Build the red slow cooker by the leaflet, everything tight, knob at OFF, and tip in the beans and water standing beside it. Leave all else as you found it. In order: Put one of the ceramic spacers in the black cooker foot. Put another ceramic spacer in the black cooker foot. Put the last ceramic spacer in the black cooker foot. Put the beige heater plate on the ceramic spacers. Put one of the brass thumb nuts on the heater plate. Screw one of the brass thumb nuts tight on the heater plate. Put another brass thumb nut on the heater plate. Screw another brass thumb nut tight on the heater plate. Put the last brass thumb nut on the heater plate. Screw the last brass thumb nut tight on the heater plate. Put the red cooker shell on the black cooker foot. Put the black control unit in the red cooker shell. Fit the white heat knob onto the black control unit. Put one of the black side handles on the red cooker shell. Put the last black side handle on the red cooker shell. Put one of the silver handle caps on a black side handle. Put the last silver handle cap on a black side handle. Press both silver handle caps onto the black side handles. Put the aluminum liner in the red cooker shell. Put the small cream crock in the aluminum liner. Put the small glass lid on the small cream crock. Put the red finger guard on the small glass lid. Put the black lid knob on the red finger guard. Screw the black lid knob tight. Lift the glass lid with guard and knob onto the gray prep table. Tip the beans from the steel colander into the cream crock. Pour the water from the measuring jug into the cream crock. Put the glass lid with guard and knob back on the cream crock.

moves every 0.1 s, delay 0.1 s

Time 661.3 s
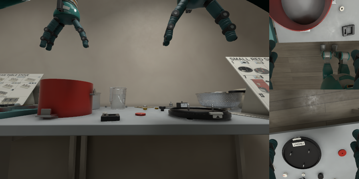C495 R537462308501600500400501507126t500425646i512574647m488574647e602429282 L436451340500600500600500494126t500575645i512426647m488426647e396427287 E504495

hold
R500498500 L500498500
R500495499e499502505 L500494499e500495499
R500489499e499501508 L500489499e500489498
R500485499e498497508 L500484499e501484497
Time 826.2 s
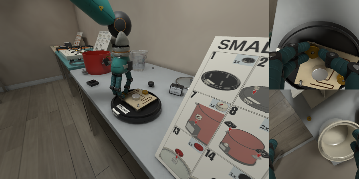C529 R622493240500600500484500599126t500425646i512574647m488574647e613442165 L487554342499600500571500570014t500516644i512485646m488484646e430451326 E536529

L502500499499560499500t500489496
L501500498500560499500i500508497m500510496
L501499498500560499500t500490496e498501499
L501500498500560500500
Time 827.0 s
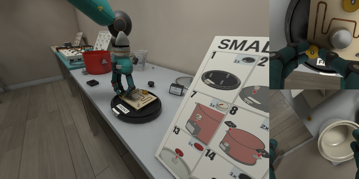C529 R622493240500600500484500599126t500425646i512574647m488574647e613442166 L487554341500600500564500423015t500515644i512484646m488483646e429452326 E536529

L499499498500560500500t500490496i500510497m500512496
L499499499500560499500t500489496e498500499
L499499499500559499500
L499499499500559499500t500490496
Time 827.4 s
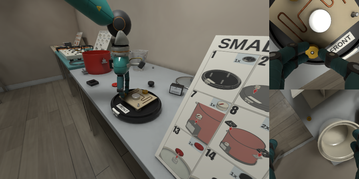C529 R622492240500600500484500599126t500425646i512574647m488574647e613442165 L487554341500600500482500402014t500515644i512484646m488483646e427453326 E536529

L499500500500560500500t500491496i500508497m500510496
L499500500500558500500t500493497i500506498m500509497e499500500
L499499500500542500500t500497499i500503499m500504499
L500499500500521500500t500501500i500499500m500499500
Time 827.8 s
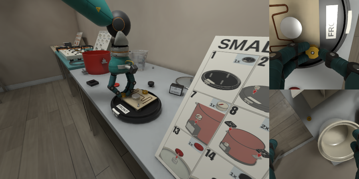C529 R622493240500600500484500599126t500425646i512574647m488574647e613442165 L486554341500600500414500448015t500516644i512484646m488483646e426454326 E536529

Lt500501500i500498500m500498500
Lt500502500i500497500m500497500
L500500500500500500500t500503500i500496500m500496500
Lt500505500i500495500m500495500
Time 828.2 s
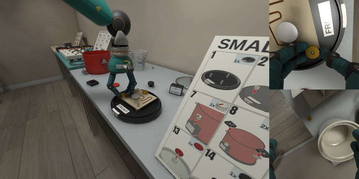C529 R622493240500600500484500599126t500425646i512574647m488574647e613442166 L486554341499600500410499457021t500519645i512481646m488480647e426454326 E536529

Lt500505501
Li500497500m500498500
L500499500500493500500t500502501
L500498499500472500500
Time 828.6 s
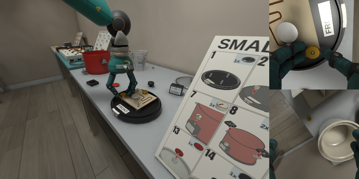C529 R622493240500600500484500599126t500425646i512574647m488574647e613442165 L486554341499600500410499456029t500523645i512477646m488476647e426454326 E536529

L501497499500453500500t500501500
L501498499500445500500e503496500
L502500499500444500500
L502500499500444501500
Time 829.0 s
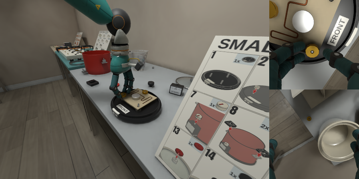C529 R622493240500600500484500599126t500425646i512574647m488574647e613442166 L487553341500600500467500406031t500524645i512477646m488476647e427453326 E536529

L501500500500444501500
L501500501500443501500e504497500
L501500501500443501500
L501499502501443500500
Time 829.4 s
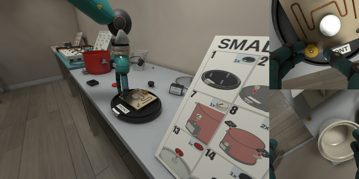C529 R622492240500600500484500599126t500425646i512574647m488574647e613442165 L487553341500600499537500407031t500524645i512477646m488476647e428453326 E536529

L500501502501443500500
L500500502500443500500e504496500
L501500501500443501500
L500500501500443501500
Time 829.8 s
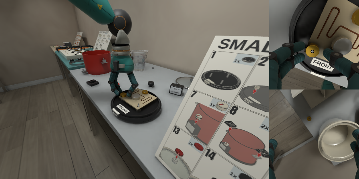C529 R622493240500600500484500599126t500425646i512574647m488574647e613442166 L487553342500600500597500476031t500524645i512477646m488476647e429451326 E536529

L499500501500444501500
L499500502500443500500e501495499
L499500502500444500500
L499500501500444501500
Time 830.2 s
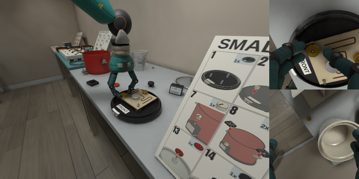C529 R622492240500600500484500599126t500425646i512574647m488574647e613442165 L487553342500600500588500547031t500524645i512477646m488476647e430450326 E536529

L498501500500443501500
L499502500500443501500
L498503500500443500500t500495500i500505500m500506500e504496500
L498502500500443500500
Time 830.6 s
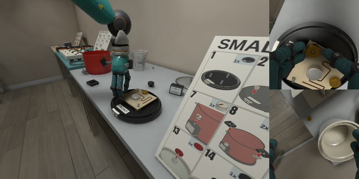C529 R622493240500600500484500599126t500425646i512574647m488574647e613442166 L486554342500600500515500599029t500523645i512477646m488477647e431449326 E536529

L499500500500450501500t500495500
L500499500500471501500t500499500i500501500m500502500
Lt500492497i500505498m500507497
L500500500500499500500t500484493i500512496m500514495
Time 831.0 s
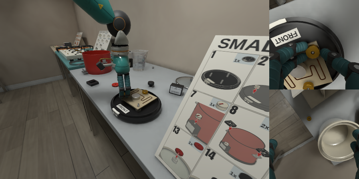C529 R622492240500600500484500599126t500425646i512574647m488574647e613442165 L486554342499600499469500595019t500518645i512482646m488481647e432448325 E536529

Lt500480491i500515494m500517493
Lt500489495i500508497m500511496
L500500500500507500500t500485494i500511496m500515495
L500500500500527499500t500483493i500513496m500516494
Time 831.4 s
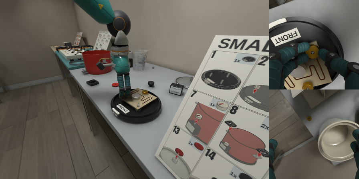C529 R622492240500600500484500599126t500425646i512574647m488574647e613442165 L486554342499600500472500596014t500515644i512485645m488483646e432448325 E536529

L500500501500546499500
L501500500500555500500m500516494e499502500
L501500500500556500500t500482491i500514494m500518493
L501500500500556499500
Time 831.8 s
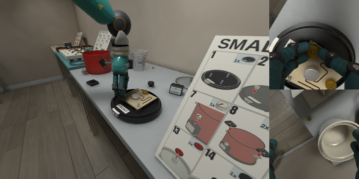C529 R622493240500600500484500599126t500425646i512574647m488574647e613442165 L487554342499600500535500594013t500515644i512485646m488484646e431449326 E536529

L501501500500556499500t500484493i500512495m500515494
L501501499500556500500e501503501
L501503500500555500500t500491497i500509497m500511496
L501503499499555500500t500490496i500510496m500512495
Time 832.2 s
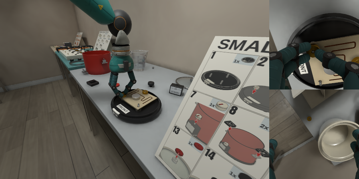C529 R622493240500600500484500599126t500425646i512574647m488574647e613442166 L487553342500600500596500529006t500509642i512486645m488485646e430451326 E536529

L501503499499557500500e501504501
L500504499500558499500t500492497i500509497m500511496
L500505498500559499500t500494497i500507497m500510496
L500506498500559500500t500495498m500509497e501504501
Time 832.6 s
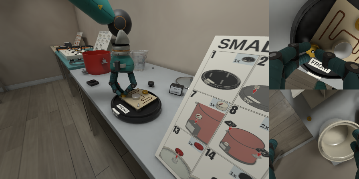C529 R622493240500600500484500599126t500425646i512574647m488574647e613442166 L487553342500600500585500447006t500509642i512486645m488485646e428452326 E536529

L500506498500559500500t500496498i500506498m500508497e502503501
L500506498499559500500e500504501
L499506498499558500500e499505500
L499506498499558500500t500495498i500507498m500509497e499504500
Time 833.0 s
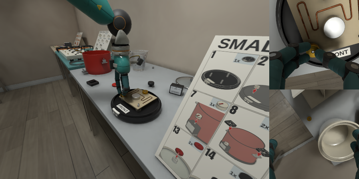C529 R622493240500600500484500599126t500425646i512574647m488574647e613442166 L487554341500600500515500401007t500510642i512486645m488485646e428453326 E536529

L499506498500558499500t500493497i500508497m500510496e499504500
L499506498500558499500e498504501
L498506499500558500500m500511496e499504501
L498506499499558500500t500492497i500509497e499505501
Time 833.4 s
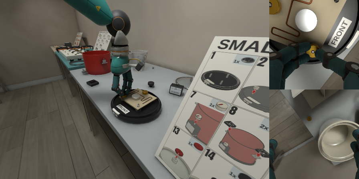C529 R622493240500600500484500599126t500425646i512574647m488574647e613442166 L486554341500600500445500417007t500510642i512486645m488485645e427453326 E536529

L498505499499552500500t500491497m500512496e499504500
L499506499500530500500
L499506498500511500500m500511496
Lt500493497i500509497m500510496
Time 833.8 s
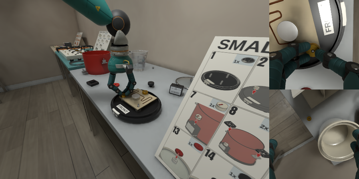C529 R622493240500600500484500599126t500425646i512574647m488574647e613442166 L486554342500600500409500460007t500510642i512486645m488486646e426454326 E536529

Lt500494498i500508497m500509496
Lt500495498i500507497m500508496
L499504498t500501500i500502499m500503498
L500503498t500509503i500495501m500495500
L500502498t500514504i500492501m500491501
Lt500516504i500491501m500490501
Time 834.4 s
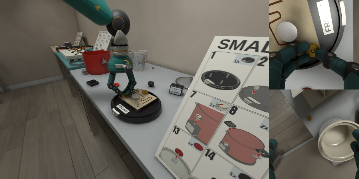C529 R622493240500600500484500599126t500425646i512574647m488574647e613442166 L486554342500600500408500461009t500510642i512484646m488485645e426454326 E536529

Lt500517504i500494501m500493501
L500501499t500507501m500497500
Lt500501500
Lt500497500
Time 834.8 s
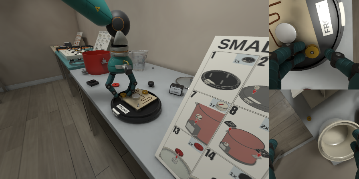C529 R622492240500600500484500599126t500425646i512574647m488574647e613442165 L486554341500600500408500461034t500527646i512476647m488476646e426454326 E536529

R500503500500499500500t500506500i500494500m500494500 L500498500m500501500
R501511498500497500500t500512500i500488500m500488500 L500490500
R503521496500494500500t500511500i500489500m500489500 L500479500500499500500t500504500i500496500m500496500
R505532494500491501500t500509499i500490499m500490499 L498467501500497500500
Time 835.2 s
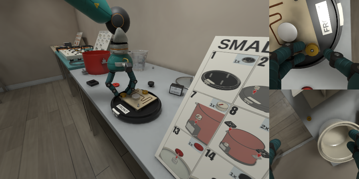C529 R623495239500600500481500598114t500434646i512565647m488565647e613442165 L486551341500600500408500461031t500525646i512476647m488476646e425453325 E536529

R506541493501489501500t500507500i500489500m500489500 L495457503500492500500
R506548491501487500500t500506500i500489500m500489500 L491450505499481500500
R506552491501486500500t500506500i500488500m500488500 L488447507499471501500e480477488
R506554492501484500500t500507500i500489500m500489500 L485447508500467501500e482477487
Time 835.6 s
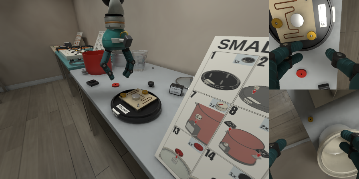C529 R625514236499600501464499593092t500443646i512552647m488552647e613447162 L483532343500600500418500443039t500529646i512472647m488472646e418446322 E536529

R505555494501483500500t500507500i500489500m500489500 L485447508500466501500
R504554495501484500500t500508500i500488500m500488500 L485446508500466500500
R503553496501485500500t500509500i500488500m500488500e504516507 L485448508499467500500
R503547496501487500500t500509500i500488500m500488500 L487453508499471501500
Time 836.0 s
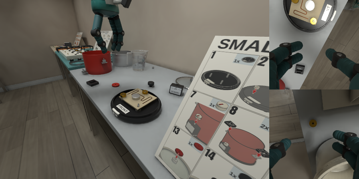C529 R627539234498600502441497581066t500453646i512536647m488536647e615456163 L476506347501600500461500408040t500529646i512472647m488472646e409436315 E536529

R502538497501490500500t500509500i500490500m500490500 L490462507500476501500
R501528498500494500500t500509500i500495500m500495500 L493473505500483501500
R500518499t500512500i500496500m500496500 L495482503500489501500
R500508500t500512500
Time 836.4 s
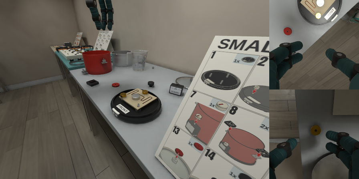C529 R628552233497600502433497574046t500464646i512528647m488528647e616461165 L472493349500600500487500401040t500529646i512472647m488472646e407433313 E536529

Rt500505499i500494499m500494499 L499498501500498500500
Ri500499500m500499500
R500500500t500502500
R500502500
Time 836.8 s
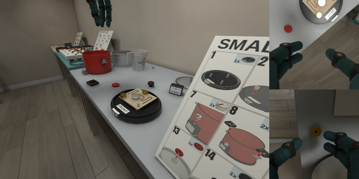C529 R628553233498600502433497575037t500470645i512525647m488525647e616461165 L472492349500600500489500401040t500529646i512472647m488472646e407433313 E536529

R498509500
R497516501501500500500
R497520501
R499519500
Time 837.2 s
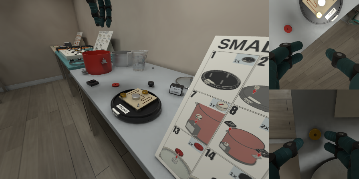C529 R627557233498600503433496575036t500473646i512525647m488525647e617463166 L472492349500600500489500401040t500529646i512472647m488472646e407433313 E536529

R499517500
R500514500
R500509500
hold
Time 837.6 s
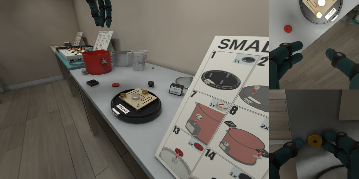C529 R627563233498600503434496575035t500473645i512525647m488525647e617466168 L472492349500600500489500401040t500529646i512472647m488472646e407433313 E536529

hold
R499505500
hold
hold
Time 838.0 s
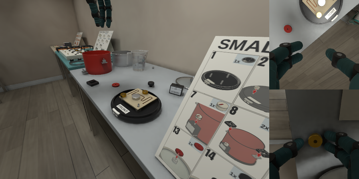C529 R627563233498600503434497575035t500473645i512525647m488525647e617466168 L472492349500600500489500401040t500529646i512472647m488472646e407433313 E536529

R499503498
R498501498t500503501i500495500m500495500
R497501498t500509501
Rt500505500i500494500m500494500
Rt500506500i500494500m500494500
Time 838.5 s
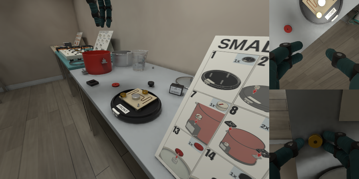C529 R626563233498600503433497574030t500475646i512522647m488522647e617466167 L472492349500600500489500401040t500529646i512472647m488472646e407433313 E536529

Rt500503499i500498499m500498499
Rt500507498i500496499m500496499
Rt500511497i500493498m500493498
Rt500511496i500492497m500492497
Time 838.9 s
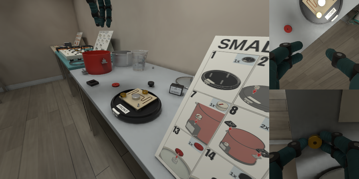C529 R626563233498600503433496575020t500481645i512518646m488518646e617466167 L472492349500600500489500401040t500529646i512472647m488472646e407433313 E536529

Ri500493498m500491497
hold
Rt500506498i500496499m500493498
hold
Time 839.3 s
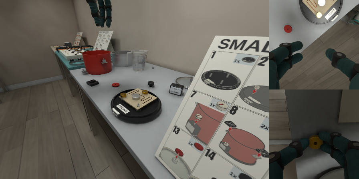C529 R626563233498600503433496575017t500483645i512516646m488518646e617466167 L472492349500600500489500401040t500529646i512472647m488472646e407433313 E536529

hold
R500491499
R500480499500499500500
R500465501500495500500e498480493
